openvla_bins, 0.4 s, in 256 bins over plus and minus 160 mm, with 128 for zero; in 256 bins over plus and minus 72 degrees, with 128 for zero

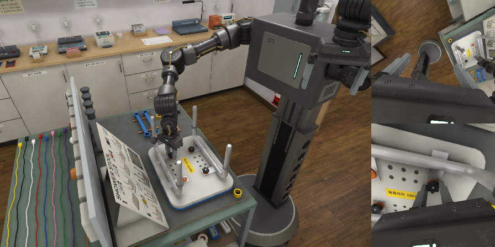R -68 148 1143, 1 79 61, -75 -40 52, 29. L 387 -100 648, 1 79 61, -96 -17 23, 110. Base. Camera 876, -1 -79 -61

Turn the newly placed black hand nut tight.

129 128 128 128 130 129 96 128 128 128 128 128 128 255 128 128 128
